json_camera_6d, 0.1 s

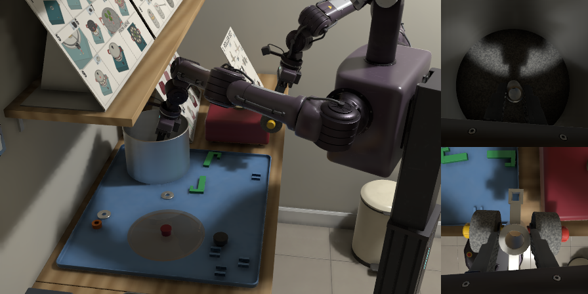R 179 -152 1745, -30 84 46, 8 -46 89, 41. L -205 -5 1762, -33 80 50, 3 -52 85, 21. Base. Camera 1008, 1 -85 -52
{"right": {"position": [0.179, -0.152, 1.745], "rotation": [-0.950, -0.305, -0.074, 0.078, -0.458, 0.886], "gripper": 0.041}, "left": {"position": [-0.205, -0.005, 1.762], "rotation": [-0.943, -0.299, -0.148, 0.032, -0.523, 0.851], "gripper": 0.021}, "base": [0.000, 0.000, 0.000]}

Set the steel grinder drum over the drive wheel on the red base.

{"right": {"position": [0.186, -0.188, 1.743], "rotation": [-0.947, -0.312, -0.077, 0.079, -0.459, 0.885], "gripper": 0.031}, "left": {"position": [-0.171, -0.018, 1.747], "rotation": [-0.939, -0.305, -0.157, 0.028, -0.524, 0.851], "gripper": 0.000}, "base": [0.000, 0.000, 0.000]}
